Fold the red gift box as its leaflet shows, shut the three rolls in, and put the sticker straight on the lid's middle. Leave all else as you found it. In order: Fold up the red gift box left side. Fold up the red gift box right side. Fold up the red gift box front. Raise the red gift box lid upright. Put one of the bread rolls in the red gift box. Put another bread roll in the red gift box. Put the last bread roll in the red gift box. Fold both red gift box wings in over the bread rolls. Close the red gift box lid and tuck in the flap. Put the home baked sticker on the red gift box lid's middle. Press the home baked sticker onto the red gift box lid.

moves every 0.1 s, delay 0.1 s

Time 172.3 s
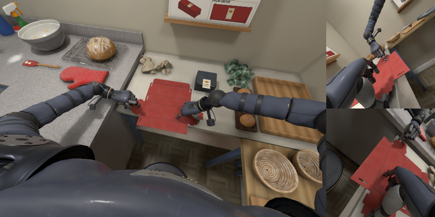C559 R538657321509600499402509519072t515488623i515608623m506543575r490540566l478539560e617572279 L464651336553584489417554517037t515489613i515417614m506456574r490460566l479461559e390593284

Lt500498499
hold
hold
Lt500499500
hold
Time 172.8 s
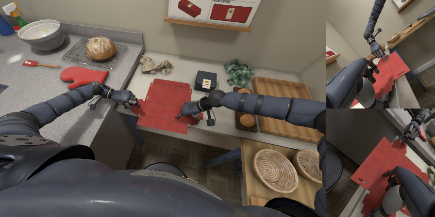C559 R538657321509600499402509519072t515488623i515608623m506543575r490540566l478539560e617572279 L464651336553584489417554516036t515488613i515417614m506456574r490460566l479461559e390593284

Ri500504497
Lt500499500
hold
hold
Ri501504497 Lt500499501
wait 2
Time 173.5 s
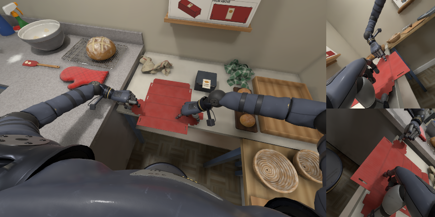C559 R538657321509600499402509519072t515488623i515608623m506543575r490540566l478539560e617572279 L465651336553584489417554516037t515489613i515417614m506456574r490460566l479461559e390593284

hold
hold
hold
Lt501497499
hold
hold
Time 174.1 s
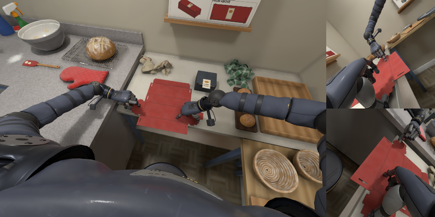C559 R538657321509600499402509519072t515488623i515607623m506543575r490540566l478539560e617572279 L465651336553584489417554516038t515490614i515417614m506456574r490460566l479461559e390593284

hold
L504497499500500498500t500498500
L506495499499500496500
L507493499499500496500t500499500
L506491499t500501500
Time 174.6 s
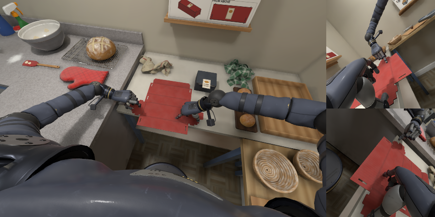C559 R538657321509600499402509519072t515488623i515608623m506543575r490540566l478539560e616572279 L466650335556582488419557516036t515487613i515417614m506456574r490460566l479461559e390594284

Ri500504498 L507490499500500501500t500502500
L509489499501500504500
L514489498502500508500
Ri500504498 L517489497503500512500
L519490497503500515500
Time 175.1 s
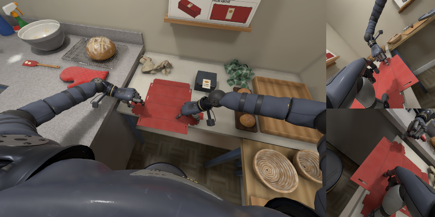C559 R538657321509600499402509519072t515488623i515608623m506543575r490540566l478539560e616572279 L472645335549586490415550517037t515489613i515417614m506456574r490460566l479461559e389591285

L519492497503500515500
L512495498502500510500
hold
hold
Ri500503498
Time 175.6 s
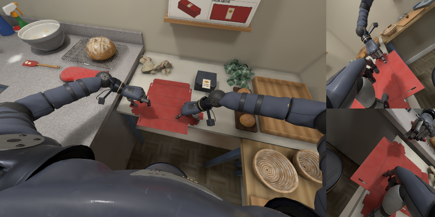C559 R538657321509600499402509519072t515488623i515608623m506543575r490540566l478539560e616572279 L477642334533594493408534519037t515489613i515417614m506456574r490460566l479461559e388586289

hold
hold
hold
hold
hold
hold
hold
hold
hold
hold
hold
Ri501504498
Ri501504498
Ri501504498
hold
hold
hold
hold
hold
hold
hold
hold
hold
Ri500504497
hold
hold
hold
hold
hold
hold
hold
hold
hold
hold
hold
hold
Ri500504498
hold
hold
hold
hold
hold
hold
hold
hold
hold
hold
hold
hold
Ri500503498
hold
hold
hold
hold
hold
hold
hold
hold
Ri501504498
hold
hold
hold
hold
hold
hold
hold
Ri500504498
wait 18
R501502500 L483509503501500503500
R501503500 L468519506501500505500
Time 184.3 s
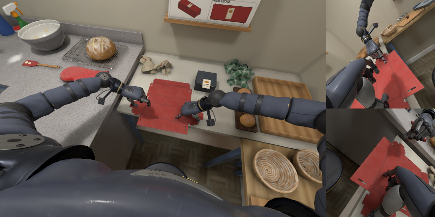C559 R538657321509600499402509519072t515488623i515608623m506543575r490540566l478539560e616572279 L477642334533594493408534519037t515489613i515417614m506456574r490460566l479461559e388586289

R500504500 L468525505501500505500
L478526504501500503500
L489526502500500502500
R501504500 L498524501
Re498497503 L503514500
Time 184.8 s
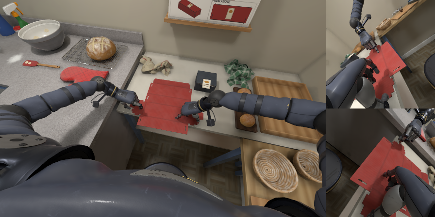C559 R538657322508600499402508520072t515488623i515607623m506543575r490540566l478539560e617572279 L464654336527596494406528519037t515489613i515417614m506456574r490460566l479461559e388587287

L505505500
L506502499
L507501499
hold
L506502499
